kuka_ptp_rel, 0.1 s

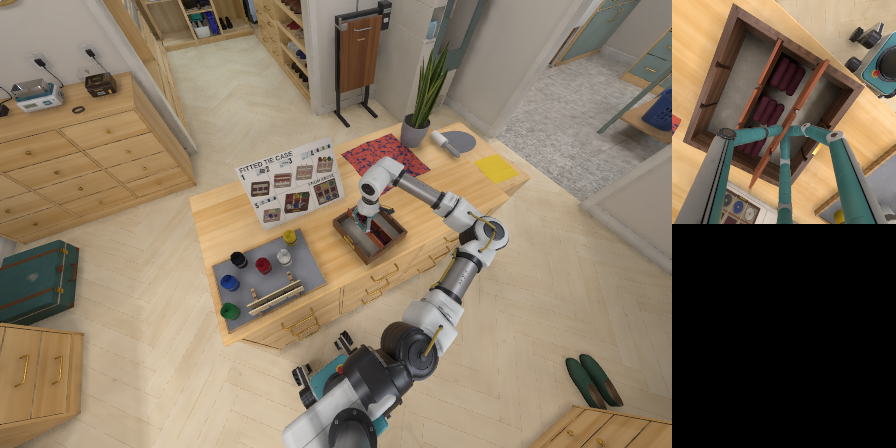R joints 117 80 -103 102 -87 96 110, 469 -424 82, 3 -2 -100, -3 100 -2, 1, tips 0 -8 199, 4 4 199, -4 4 199. Torso joints 274. Camera 122 -49 924, 43 -29 -85, -56 -83 0

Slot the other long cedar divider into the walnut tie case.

PTP_REL {A1 -0.36, A2 0.07, A3 -0.77, A4 0.00, A5 -0.28, A6 -1.02, A7 -0.12}
GRIP(14.8)
SET_torso({t1 1.0})
